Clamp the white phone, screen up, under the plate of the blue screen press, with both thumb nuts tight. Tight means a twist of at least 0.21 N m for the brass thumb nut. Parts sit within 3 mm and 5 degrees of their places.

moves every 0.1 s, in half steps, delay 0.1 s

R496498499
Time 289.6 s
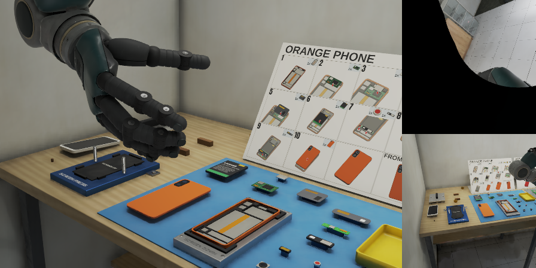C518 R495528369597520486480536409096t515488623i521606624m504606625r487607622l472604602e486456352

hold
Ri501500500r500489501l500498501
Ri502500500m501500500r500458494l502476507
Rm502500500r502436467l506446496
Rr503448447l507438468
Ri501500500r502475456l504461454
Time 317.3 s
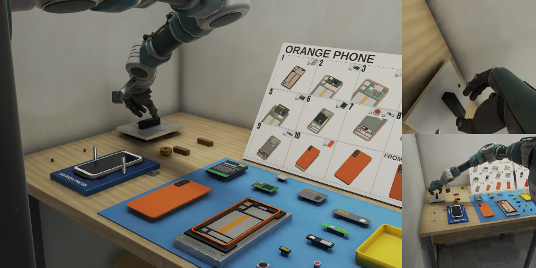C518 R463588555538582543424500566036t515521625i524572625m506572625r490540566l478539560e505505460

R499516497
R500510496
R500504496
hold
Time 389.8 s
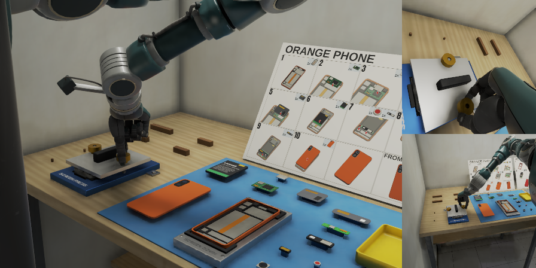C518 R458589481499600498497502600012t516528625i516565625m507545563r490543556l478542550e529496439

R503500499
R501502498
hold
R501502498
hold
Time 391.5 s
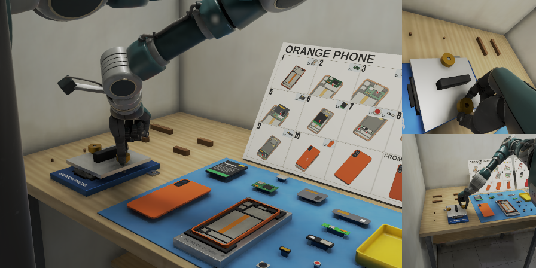C518 R458589481499600498497502600012t516528625i516566625m507545563r490543556l478542550e529496439

hold
R500500494
R501498492
R500500494
R500500496
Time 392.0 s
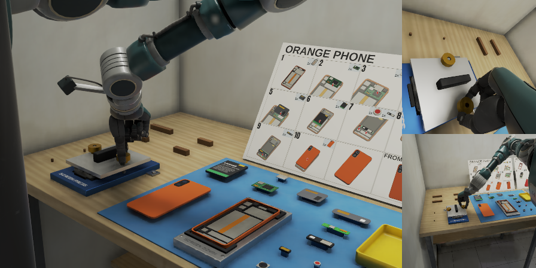C518 R458589481499600498497502600011t516529625i516566626m507545563r490543556l478542550e529496438

R499502497
hold
R500502496
R498500493
R498498495
hold
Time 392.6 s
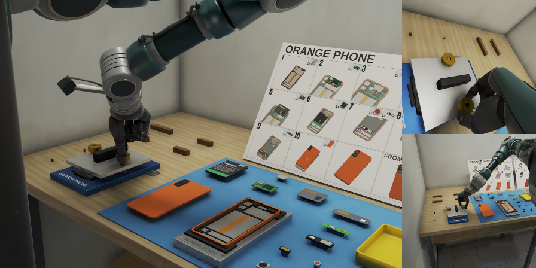C518 R458589481499600498497502600011t516529625i516566626m507545563r490543556l478542550e529496439

R500500496
R499502497
hold
R498502495
R498500493
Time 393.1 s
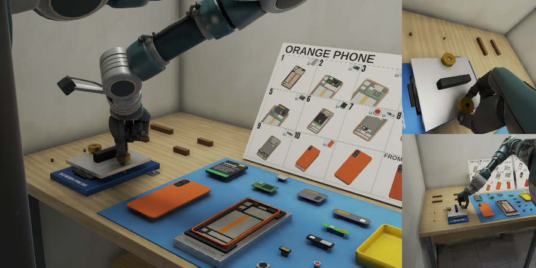C518 R458589481499600498497502600011t516529625i516566625m507545563r490543556l478542550e529496439

R497498492
R497498497
R497500497t501516495
R497502497
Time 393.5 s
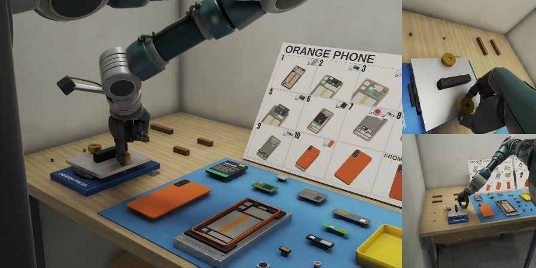C518 R458589481499600498497502600011t516529625i516567625m507545563r490543556l478542550e529496439

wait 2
R496500494
R497498497
hold
R499500497
hold
R499502497
R497502497
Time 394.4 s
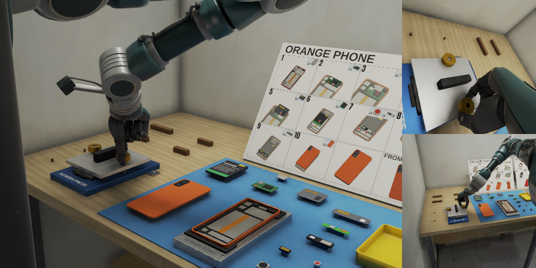C518 R458589481499600498497502600011t515529624i516566625m507545563r490543556l478542550e529496439

R495500496
R497498497
hold
R499500497
hold
R499502497
R497500497
R494498498
R496498499
hold
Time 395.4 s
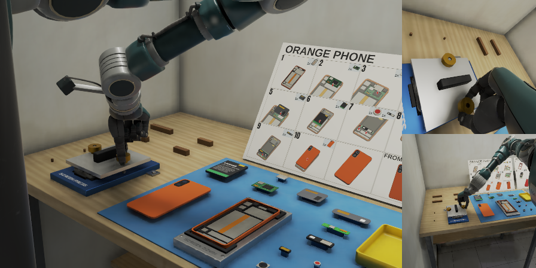C518 R458589481499600498497502600011t515529624i516566625m507545563r490543556l478542550e529496439

R498500499
R498502499
hold
R497502497
R494500498
R496498500
R498498499
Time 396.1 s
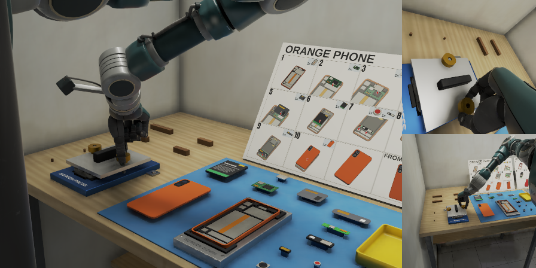C518 R458589481499600498497502600011t515529625i516566625m507545563r490543556l478542550e529496439

hold
R498500499
R498502499
hold
R496500499
R494498500
R497498501
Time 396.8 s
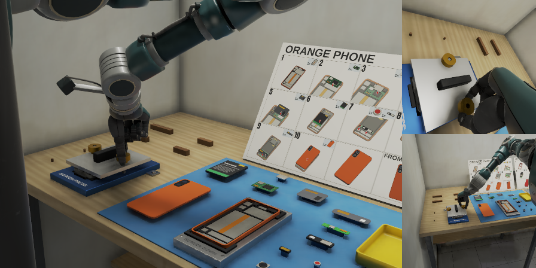C518 R458589481499600498497502600012t515528625i516566625m507545563r490543556l478542550e529496439

hold
R500500500
hold
R498502499
hold
R496498500
R497498501t503518495
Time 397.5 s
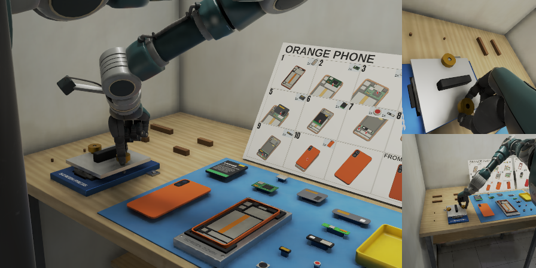C518 R458589481499600498497502600012t515528625i516565625m507545563r490543556l478542550e529496439

R499498502
hold
R498498499
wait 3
R498500499500506500500
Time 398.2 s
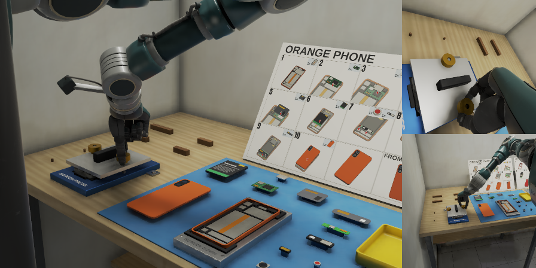C518 R458589482499600497497502600012t516528625i516565625m507545563r490543556l478542550e529496439

R498500499500538500500
R498500499500574500500
R498500499500596500500
R498498499499594497500
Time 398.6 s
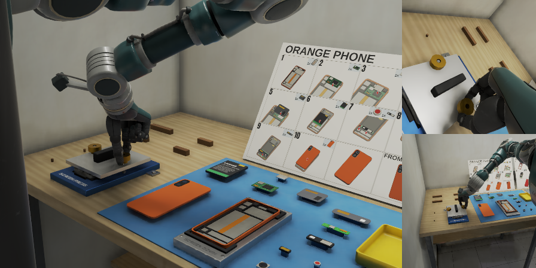C518 R458589482498600498530503595012t515528625i516565625m507545563r490543556l478542550e526500442

R498496499499562497500
R498494499501526498500
hold
R498494499
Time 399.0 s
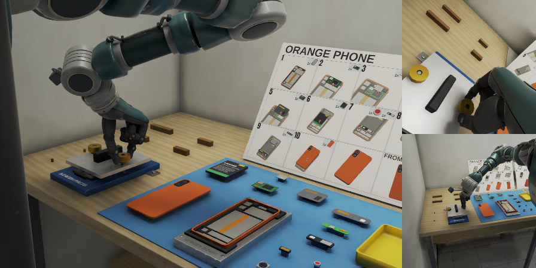C518 R458589482499600498561503579012t514528625i516565625m507545563r490543556l478542550e519509448

R498494499
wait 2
R497494497t502510498i500492498
R495494496t499500500i500499500
R493494491t500499500i500501500
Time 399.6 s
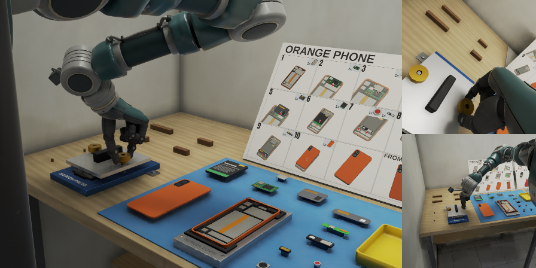C518 R458589482499600498561502579013t514528625i515566625m507545563r490543556l478542550e519509448

R490496487t501498500i501501500
R490498483t501497500i501500500
R488498482499500502500t500496500i501499499
R485498479t500492500i500503499m500499504r500498503l500499503
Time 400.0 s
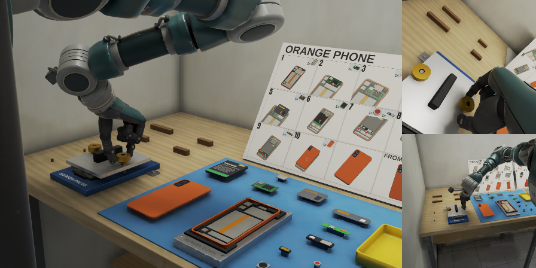C518 R457588480499600498562502579019t515525625i516574627m507545563r490543556l478542550e518509449

R483500478t500488499i500507498m500499507r500497504
R483500478t500484499i500511498m500498507r500498507l501498506
R485498479t500483499i500514498m500500506l501499503
R487498480t500482500i500517499m500500505r500500504
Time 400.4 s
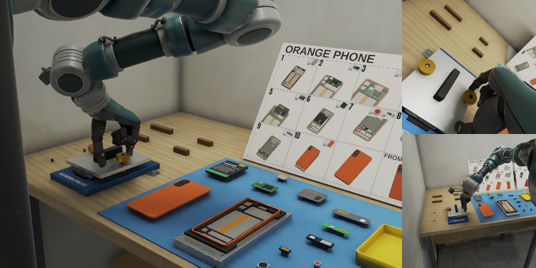C518 R454588477498600498562503579040t515511624i515590625m507543570r490540562l478540555e517511450

R489498478t501482500i501516498l500500502
R500500468t501485499i501515496r500500502
R507500455i500503499r500500502
R498498452t500496499i499498501l500500502
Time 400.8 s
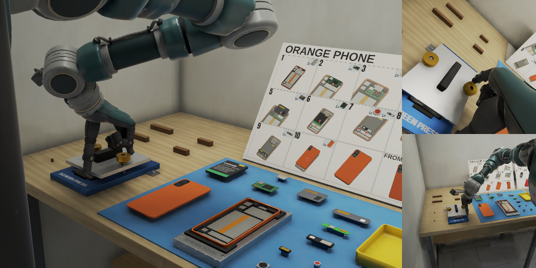C518 R453588472498600498562503579072t515490624i516611621m507543574r490540565l478540557e516512450

R476498456i499493503
R455500473i500493503l501500501
R448500495i502493503l501500501e464526525
R455500521i503493503
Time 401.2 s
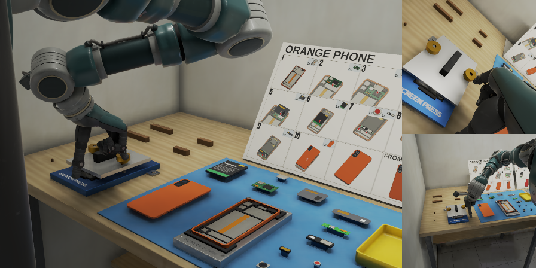C518 R449588465498600498562503578072t515488623i512607623m507543574r490540566l478539559e514516451

R475500542i502498501
R502500544i500501500
R524498537i500503499
R540498518
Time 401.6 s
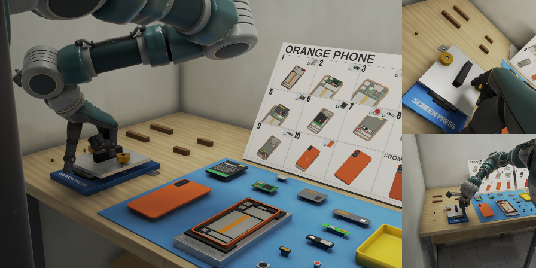C518 R445588473498600498562503579071t515488623i515603625m507543574r490540566l479539560e509518454

R544498498
R538498474
R525500458i498500500
R501500449500500500500i497498500
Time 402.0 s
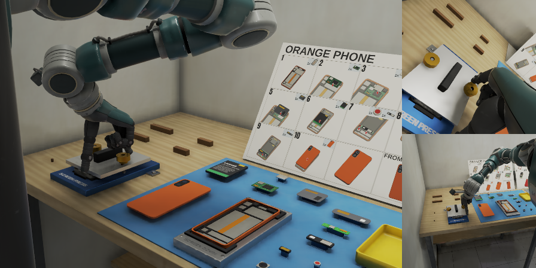C518 R453588473498600498561503579073t515488623i517609623m507543574r490540566l479539560e516512450

R476500452i497496501
R454500469i499494502
R446500494
R458500520i501502499
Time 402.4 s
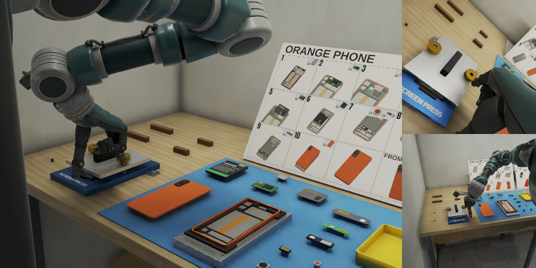C518 R448588465498600498561503579070t515488623i514602625m507543574r490540566l479539560e514515451

R476500538i501504499
R502498544
R524498537
R540498518i500502499
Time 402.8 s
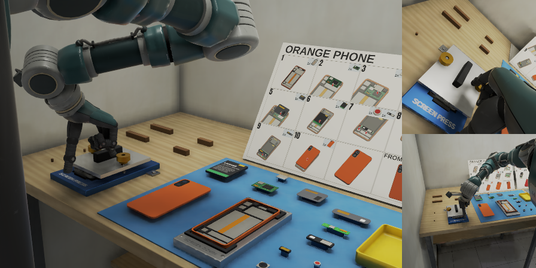C518 R445588473498600498561503579071t515488623i515604624m507543574r490540566l479539560e510518454

R545500496
R536500474
R527500459i498502499
R515500463i497500500
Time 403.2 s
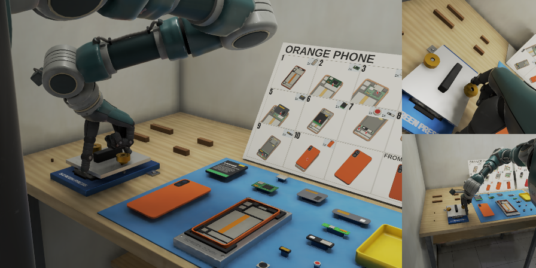C518 R453588473498600498561503579073t515488623i517607623m507543574r490540566l479539560e516513450

hold
hold
Ri500499500
hold
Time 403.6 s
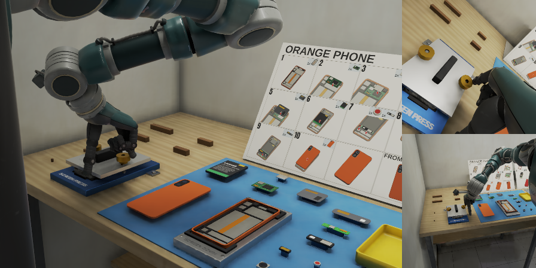C518 R454588469498600498561503579072t515488623i514607623m507543574r490540566l479539560e518512449

hold
R486498481i501499501
R469498469e479516515
R455500473i501498501
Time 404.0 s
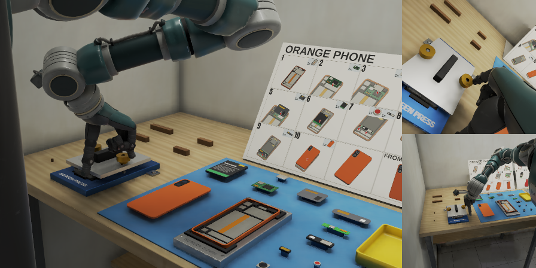C518 R453588468498600498562503579073t515488623i514608622m507543574r490540566l479539560e517512449

R448498495i502494503
R458500520i504494503
R473500541i505498501
R502500544i501501500
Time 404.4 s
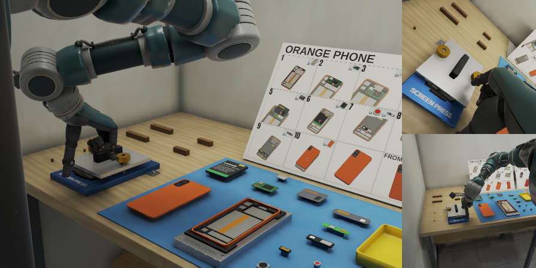C518 R444588468498600498562503579071t515488623i515603625m507543574r490540566l479539560e510518454

R522498537i500503499
R540498518
R545498496
R536498474i499501499
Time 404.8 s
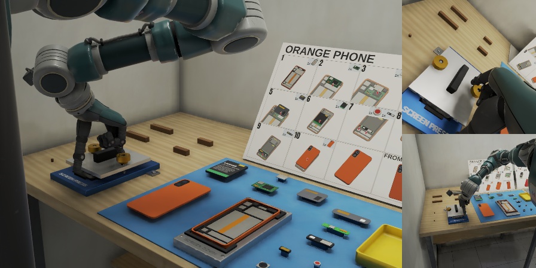C518 R449588475498600498561503579072t515488623i516605624m507543574r490540566l479539560e513515452

R523500458
R499500452i497498500
R477500454i497496501
R456500470
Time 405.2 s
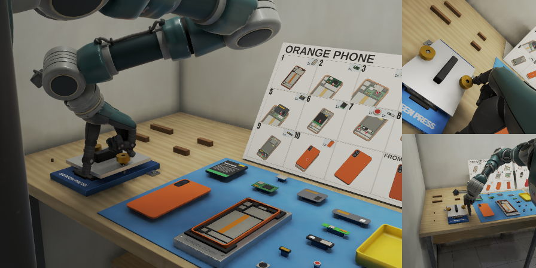C518 R453588468498600498562503579073t515488623i514608622m507543574r490540566l479539560e517512450

R448502490i501497501
R456500519
R476500538i501504499
R503498542
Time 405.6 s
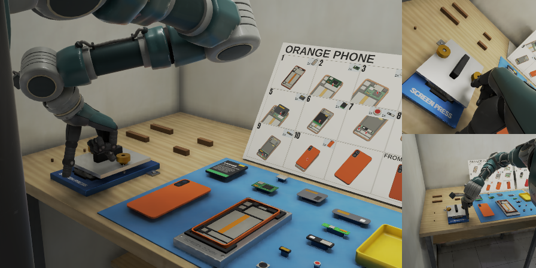C518 R444588468498600498561503579069t515488623i514600625m507543574r490540566l479539560e510518453

R523498535
R536498517i501502499
R542500497
R538500474i499502499
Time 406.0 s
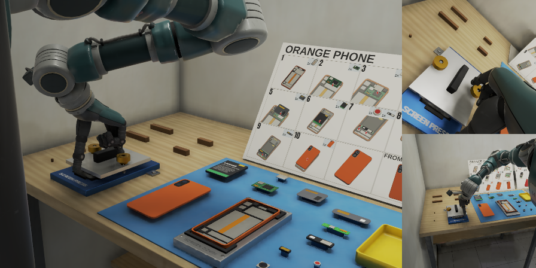C518 R449588475498600498561503579071t515488623i516604624m507543574r490540566l479539560e513515452

R525500458
R501500449
R476500452i497498500e485516511
R457502468i498497501e468526522
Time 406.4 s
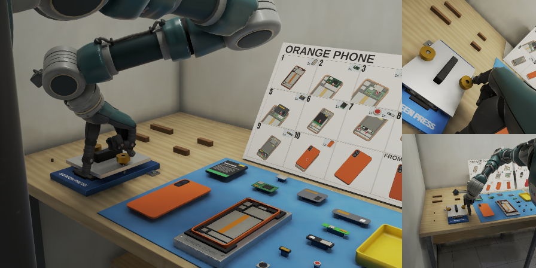C518 R453587468498600498561502579073t515488623i515609622m507543574r490540566l479539560e517512449

R447502492i500497501
R457502517
R475502535i503498501
R500502543
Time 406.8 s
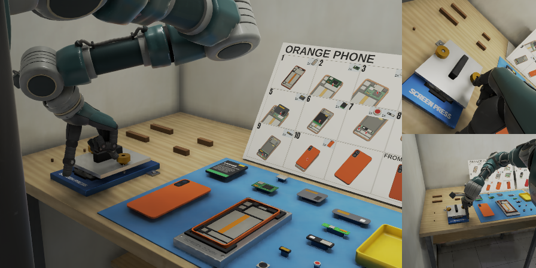C518 R445588468499600498561502579071t515488623i513603624m507543574r490540566l479539560e510518454

R521500539i502503499
R538500517i501504499
R543498495i500505498
R536498474i499506498
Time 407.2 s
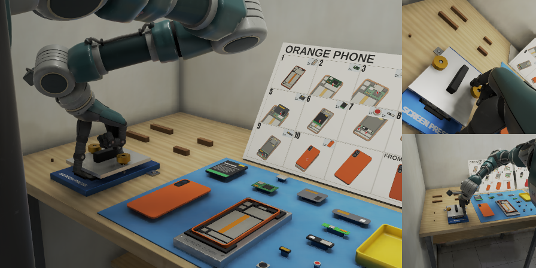C518 R449588475498600498561503579070t515488623i518602625m507543574r490540566l479539560e513515452

R525500458i497504498
R501500449
R478500453i496498500
R456500470i498497501
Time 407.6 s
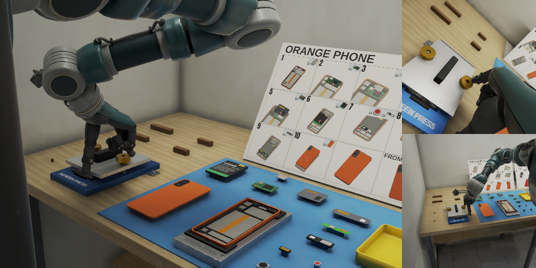C518 R453588468498600498561503579073t515488623i515609622m507543574r490540566l479539560e517512450

R447502492i500497501
R457502517
R475502535
R500502543i503500501
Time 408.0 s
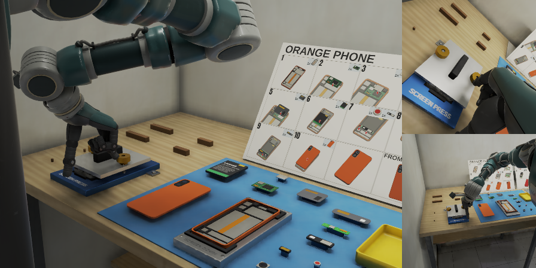C518 R445587468499600498562502579071t515488623i512604624m507543574r490540566l479539560e510518453

R519502538i504502500
R538504519i504504499
R544504498
R536500474
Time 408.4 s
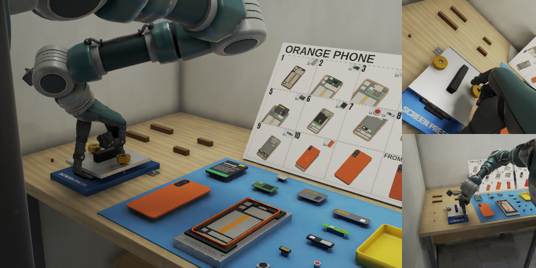C518 R449588475498600498561503579072t515488623i517605624m507543574r490540566l479539560e513516452

R524498462
R513498468i498498501
Ri498496501
Ri498495502
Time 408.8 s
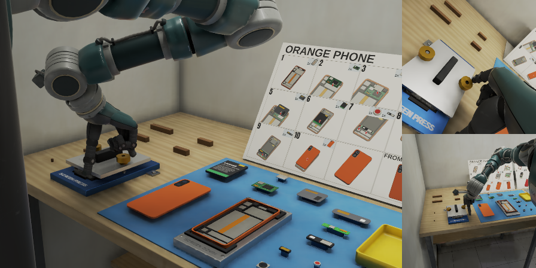C518 R454588470498600498561503579074t515488623i516609622m507543574r490540566l479539560e518512449

hold
R496500494
R484498481
R471498469i501498501
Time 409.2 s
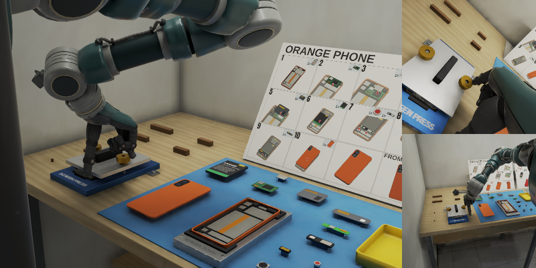C518 R454588469498600498562503579072t515488623i514606623m507543574r490540566l479539560e518512449

R456498476e470524521
R451500493i503495502
R458500520
R474500539i504499501
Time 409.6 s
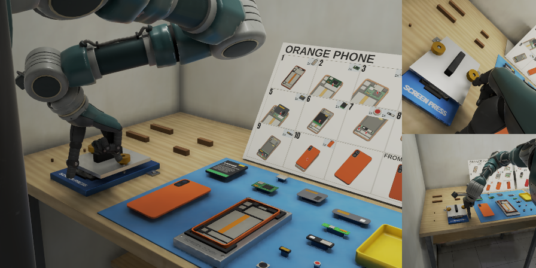C518 R446588466498600498562503579071t515488623i514604624m507543574r490540566l479539560e512517453

R502500544i500502499
R524498537
R538498517
R542498497
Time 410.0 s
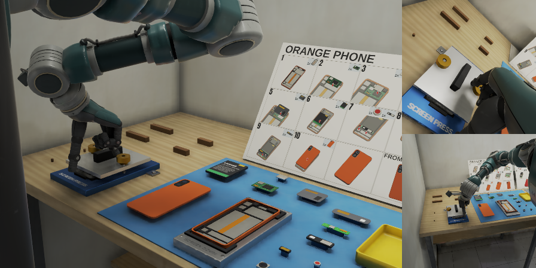C518 R447588475498600498561503579069t515488623i516601625m507543574r490540566l479539560e511516453

R538500474i498506498
R528500457i497506498
R504500448i497503499
R478500453i496499500
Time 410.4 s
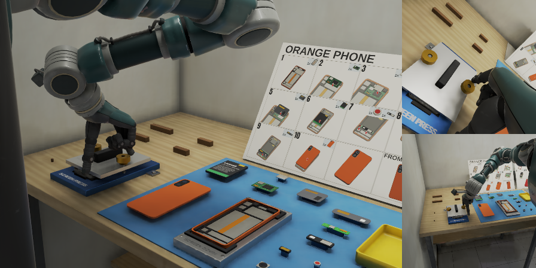C518 R453588470498600498561503579073t515488623i516609623m507543574r490540566l479539560e517512450

R457500472i498498501
R451500493i499496501
R460500519i501495502
R476500538
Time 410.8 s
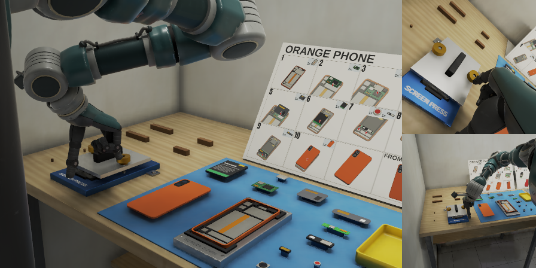C518 R446588466498600498561503579073t515488623i513608622m507543574r490540566l479539560e512517452

R502502544i502497502
R524502537i502498501
R540502518
R546502499i502501500
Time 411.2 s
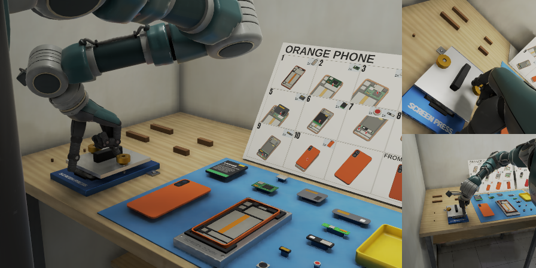C518 R446588474498600498561503579070t515488623i515602625m507543574r490540566l479539560e511517453

R538500474
R526498456i498503499
R503498449i497500500
R480500453i497497501e485512511
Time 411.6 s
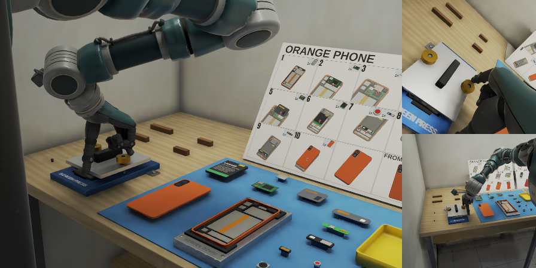C518 R453588470498600498561503579073t515488623i517609623m507543574r490540566l479539560e517512450

R458502470i498496501
R449500493i499495502
R459500516i500494502
R477500536
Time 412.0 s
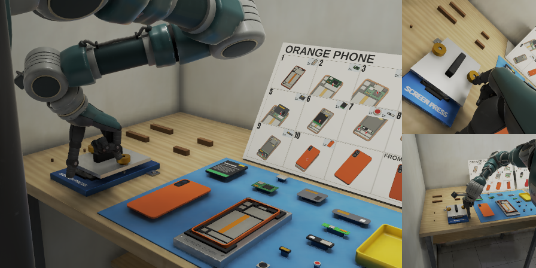C518 R446588466498600498561503579072t515488623i513607623m507543574r490540566l479539560e512517453

R503502542i502496502
R522502537
R538504517i503500500
R546502499i502502500
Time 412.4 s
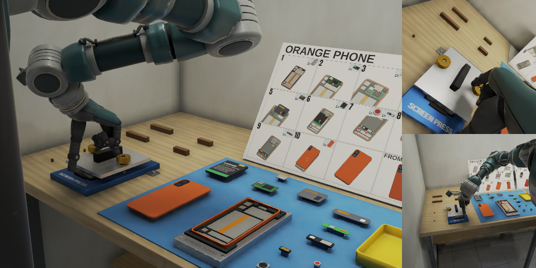C518 R447588474498600498561503579070t515488623i515602625m507543574r490540566l479539560e511516454

R540500475i500504499
R528500457i498503499
R501500449i497499500
R477498454
